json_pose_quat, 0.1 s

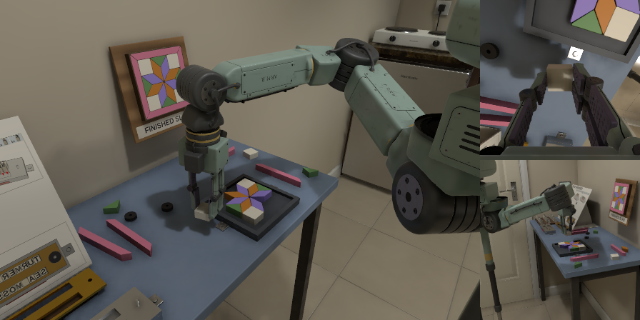R 567 217 73, 0 0 -100, -85 -53 0, 34. Base. Camera 71 487 486, 71 -51 -48, -58 -82 2
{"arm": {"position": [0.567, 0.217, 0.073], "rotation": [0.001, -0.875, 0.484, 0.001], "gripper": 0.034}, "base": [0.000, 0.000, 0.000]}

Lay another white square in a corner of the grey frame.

{"arm": {"position": [0.600, 0.171, 0.071], "rotation": [0.001, -0.828, 0.561, 0.001], "gripper": 0.026}}
